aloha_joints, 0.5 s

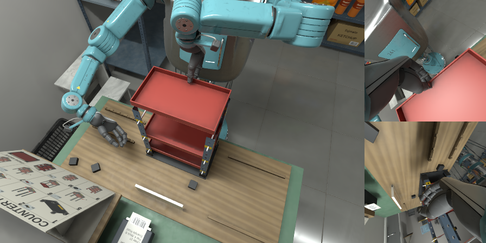R joints 64 26 -57 41 -64 77 -37, 604 -145 1024, 49 86 -15, -64 24 -73, 16, tips 15 31 124, 24 62 125, 7 62 125. L joints 121 18 -95 93 -52 95 75, 392 59 1257, 44 0 -90, 90 -1 44, 0, tips 15 -39 124, 23 -53 124, 6 -54 125. Torso joints 416. Base. Camera 834 218 1785, -46 -20 -86, -39 92 -1
[2.119, 0.307, -1.663, 1.620, -0.912, 1.663, 1.303, 0.00, 0.015, -0.039, 0.124, 0.023, -0.053, 0.124, 0.006, -0.054, 0.125, 1.119, 0.458, -1.003, 0.721, -1.114, 1.351, -0.652, 0.17, 0.015, 0.031, 0.124, 0.024, 0.062, 0.125, 0.007, 0.062, 0.125, 0.416, 0.000, 0.000, 0.000]

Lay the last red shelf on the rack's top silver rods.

[2.101, 0.333, -1.669, 1.671, -0.941, 1.614, 1.322, 0.00, 0.017, -0.064, 0.113, 0.021, -0.043, 0.120, 0.005, -0.043, 0.119, 1.118, 0.458, -1.003, 0.723, -1.114, 1.350, -0.651, 0.17, 0.016, 0.031, 0.124, 0.024, 0.061, 0.125, 0.007, 0.062, 0.125, 0.416, 0.000, 0.000, 0.000]
